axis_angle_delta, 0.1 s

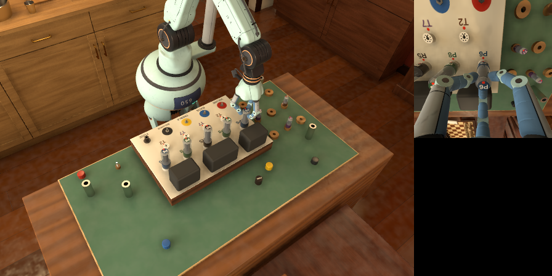R 418 24 155, 0 0 -100, 53 85 0, 22, tips 0 -18 144, 17 10 145, -17 10 144. Base. Camera 1014 -583 999, -52 38 -77, 57 82 3

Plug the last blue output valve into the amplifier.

position: 0.0 0.0 0.3; rotation: -0.28 0.95 -0.12 0.3; gripper: 2.3; thumb: 0.0 2.9 -1.9; index: -3.7 -2.2 -3.2; middle: 3.6 -2.1 -3.1
base: 0.0 0.0 0.0
